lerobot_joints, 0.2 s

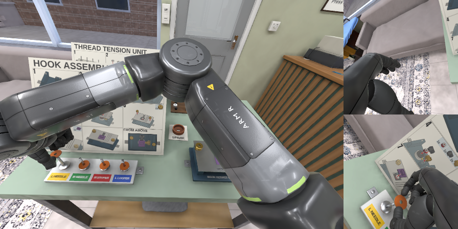R joints 121 -2 -98 94 -105 85 -80, 469 122 73, 0 -1 -100, 100 -4 0, 12, tips 18 28 106, 17 65 108, 7 44 66, -10 41 59, -22 41 53. L joints 132 68 -67 100 92 -109 33, 419 370 312, 0 0 -100, -100 0 0, 96, tips 15 12 123, 21 -106 124, 4 -106 125, -13 -107 122, -28 -104 102. Torso joints 184. Base. Head -29 32. Camera 153 -40 416, 65 -41 -64, -48 -87 8
{"right_j1.pos": 121.5, "right_j2.pos": -2.4, "right_j3.pos": -98.5, "right_j4.pos": 94.3, "right_j5.pos": -105.2, "right_j6.pos": 85.1, "right_j7.pos": -79.7, "right_grip.pos": 12, "right_thumb_x.pos": 17.6, "right_thumb_y.pos": 27.7, "right_thumb_z.pos": 106.4, "right_index_x.pos": 17.4, "right_index_y.pos": 65.5, "right_index_z.pos": 107.6, "right_middle_x.pos": 6.6, "right_middle_y.pos": 43.7, "right_middle_z.pos": 66.1, "right_ring_x.pos": -9.7, "right_ring_y.pos": 40.9, "right_ring_z.pos": 59.3, "right_little_x.pos": -21.6, "right_little_y.pos": 40.8, "right_little_z.pos": 53.4, "left_j1.pos": 131.9, "left_j2.pos": 67.5, "left_j3.pos": -66.9, "left_j4.pos": 100.2, "left_j5.pos": 91.7, "left_j6.pos": -109.2, "left_j7.pos": 32.6, "left_grip.pos": 100, "left_thumb_x.pos": 15.1, "left_thumb_y.pos": 12.0, "left_thumb_z.pos": 123.1, "left_index_x.pos": 21.1, "left_index_y.pos": -105.7, "left_index_z.pos": 124.2, "left_middle_x.pos": 4.0, "left_middle_y.pos": -106.2, "left_middle_z.pos": 125.3, "left_ring_x.pos": -12.5, "left_ring_y.pos": -106.9, "left_ring_z.pos": 121.5, "left_little_x.pos": -28.1, "left_little_y.pos": -104.4, "left_little_z.pos": 102.2, "t1.pos": 184.1, "forward.pos": 0.0, "left.pos": 0.0, "turn_left.pos": 0.0, "pan.pos": -28.9, "tilt.pos": 32.1}

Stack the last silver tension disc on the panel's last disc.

{"right_j1.pos": 119.9, "right_j2.pos": -2.7, "right_j3.pos": -97.9, "right_j4.pos": 93.9, "right_j5.pos": -107.0, "right_j6.pos": 85.6, "right_j7.pos": -79.6, "right_grip.pos": 10, "right_thumb_x.pos": 17.1, "right_thumb_y.pos": 29.1, "right_thumb_z.pos": 105.8, "right_index_x.pos": 18.3, "right_index_y.pos": 62.6, "right_index_z.pos": 106.3, "right_middle_x.pos": 6.6, "right_middle_y.pos": 43.7, "right_middle_z.pos": 66.0, "right_ring_x.pos": -9.7, "right_ring_y.pos": 41.1, "right_ring_z.pos": 59.3, "right_little_x.pos": -21.4, "right_little_y.pos": 40.8, "right_little_z.pos": 53.3, "left_j1.pos": 131.8, "left_j2.pos": 67.6, "left_j3.pos": -66.9, "left_j4.pos": 100.2, "left_j5.pos": 91.7, "left_j6.pos": -109.2, "left_j7.pos": 32.5, "left_grip.pos": 100, "left_thumb_x.pos": 15.1, "left_thumb_y.pos": 12.0, "left_thumb_z.pos": 123.1, "left_index_x.pos": 21.1, "left_index_y.pos": -105.7, "left_index_z.pos": 124.2, "left_middle_x.pos": 4.0, "left_middle_y.pos": -106.2, "left_middle_z.pos": 125.3, "left_ring_x.pos": -12.5, "left_ring_y.pos": -106.9, "left_ring_z.pos": 121.5, "left_little_x.pos": -28.1, "left_little_y.pos": -104.4, "left_little_z.pos": 102.2, "t1.pos": 184.0, "forward.pos": 0.0, "left.pos": 0.0, "turn_left.pos": 0.0, "pan.pos": -28.9, "tilt.pos": 32.1}
